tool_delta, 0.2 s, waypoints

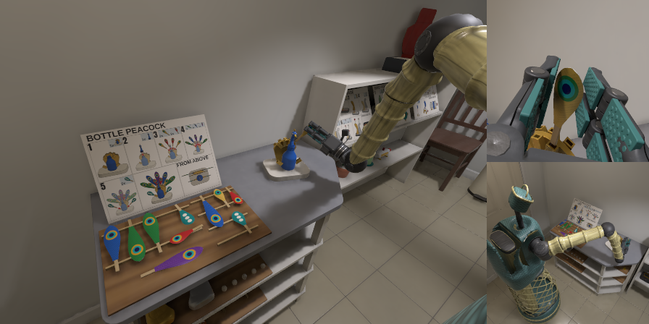R 321 401 918, -65 -29 70, 43 63 65, 29. Base. Camera 1376, 2 54 84, 100 -4 0

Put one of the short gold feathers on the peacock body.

R490501501501498501490 B500500500
